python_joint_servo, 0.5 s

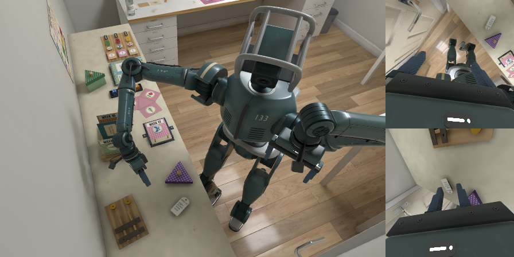R joints 104 62 -124 102 -53 44 34, 465 -219 136, 12 59 -80, -25 -76 -59, 32. L joints -6 135 51 111 -33 101 -129, 278 215 481, 0 0 -100, 0 -100 0, 110. Torso joints 415. Base. Camera 734 213 1114, -49 -36 -79, -61 79 2
right.servo_j([1.811, 1.076, -2.163, 1.776, -0.928, 0.761, 0.596])
right.gripper.move(0.032)
left.servo_j([-0.111, 2.359, 0.885, 1.944, -0.569, 1.755, -2.245])
left.gripper.move(0.110)
torso.move(0.415)
base.move(0.000, 0.000, 0.000)

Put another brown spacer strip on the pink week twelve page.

right.servo_j([1.717, 0.503, -2.187, 1.265, -1.140, 1.000, 0.961])
left.servo_j([-0.110, 2.360, 0.886, 1.943, -0.567, 1.756, -2.245])
